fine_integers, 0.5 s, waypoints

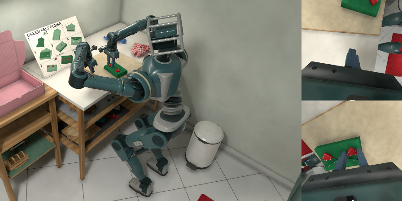R 447 -51 54, 1 0 -100, 99 -15 1, 31. L 438 146 98, -5 -33 -94, -99 15 0, 0. Base. Camera -572 1257 1154, 34 -69 -64, -82 -55 14
44692,-5078,5416,23827,20388,133,3065,43772,14584,9762,18717,-21698,3235,0,0,0,0

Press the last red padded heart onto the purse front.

44661,-5076,5308,23920,20252,125,4551,43837,14543,9801,18715,-21691,3227,19,17,-9,2
